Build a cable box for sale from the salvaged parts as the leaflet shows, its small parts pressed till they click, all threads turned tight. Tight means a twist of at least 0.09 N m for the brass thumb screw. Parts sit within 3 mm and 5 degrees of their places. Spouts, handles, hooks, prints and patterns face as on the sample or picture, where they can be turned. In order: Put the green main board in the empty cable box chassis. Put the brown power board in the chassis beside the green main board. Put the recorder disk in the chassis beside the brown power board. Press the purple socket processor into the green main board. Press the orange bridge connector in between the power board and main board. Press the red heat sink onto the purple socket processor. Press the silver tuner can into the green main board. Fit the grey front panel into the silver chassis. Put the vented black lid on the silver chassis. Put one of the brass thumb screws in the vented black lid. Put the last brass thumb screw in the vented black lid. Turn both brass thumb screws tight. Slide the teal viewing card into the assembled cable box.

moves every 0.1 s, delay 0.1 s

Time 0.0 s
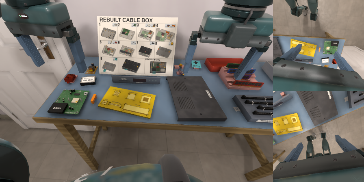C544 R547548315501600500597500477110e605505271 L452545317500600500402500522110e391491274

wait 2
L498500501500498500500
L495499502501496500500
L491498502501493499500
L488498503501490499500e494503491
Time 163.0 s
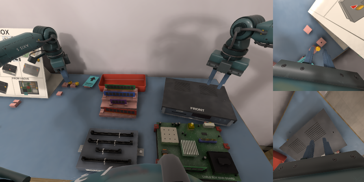C544 R579586347500600500578500437028e607521278 L412604375499600500454500589030e391546303

L501511500
L500506500
L500502500
hold
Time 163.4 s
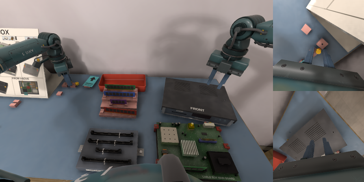C544 R579586347500600500578500437028e607521278 L412608375499600499455501589030e392547304

L500500500500500500485
hold
hold
hold
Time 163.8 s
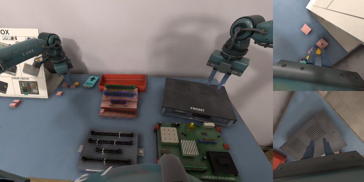C544 R579586347500600500578500437028e607521278 L412608375499600499455501589017e392547304

hold
L500500500500500500497
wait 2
L502484499
L507469498500501500500
L523464496501503500500
L539468493500505500500
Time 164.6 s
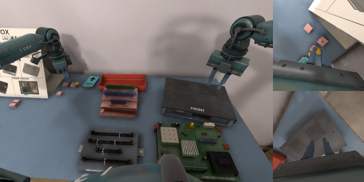C544 R579586347500600500578500437028e607521278 L415599375499600499456500590017e392544304

L550476491500507500500
L556486489500508500500
L558490489500508500500
L559491489499508500500
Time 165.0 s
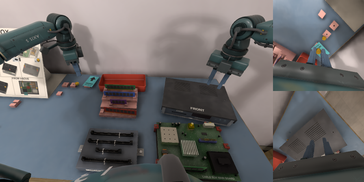C544 R579586347500600500578500437028e607521278 L438590371499600500466499594017e398542309

L559492489499508499500e525494518
L558494488500507499500
L558495488500506500500
L559496488500506500500
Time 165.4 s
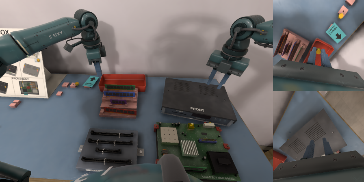C544 R579586347500600500578500437028e607521278 L464587366499600500477500597017e410540317

L559497488500506499500
L558498488500506499500
L558499488500506500500
L558500488500505500500
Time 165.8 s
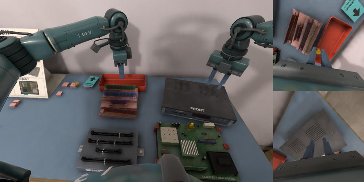C544 R579586347500600500578500437028e607521278 L490586360500600500486500599017e428540323

L559501487500505499500
L558501487500505499500
L558501487500505500500
L556501488501505500500
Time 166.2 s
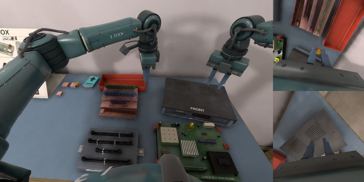C544 R579586347500600500578500437028e607521278 L516586355500600500493500600017e450539325

L548505490501504500500
L536509492500503499500
L520513496500502499500
L507514499
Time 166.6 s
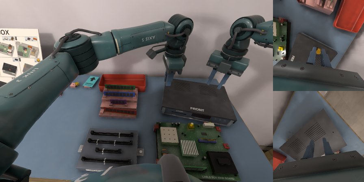C544 R579586347500600500578500437028e607521278 L535589350500600500499500600017e465540322

L501509500
hold
hold
hold
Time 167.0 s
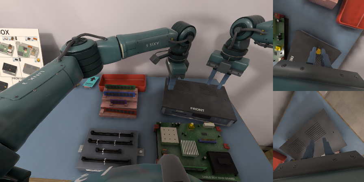C544 R579586347500600500578500437028e607521278 L536592350500600500499500600017e465541322

hold
L500500500
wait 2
L499502501500501501500
L498505502499501501500
L499507501
L499508500
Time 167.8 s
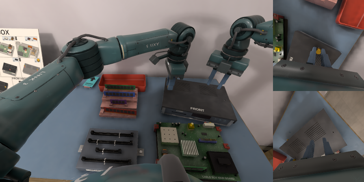C544 R579586347500600500578500437028e607521278 L535594351499600499500501600017e466542322

L500508500
L500507500
L500504500
hold
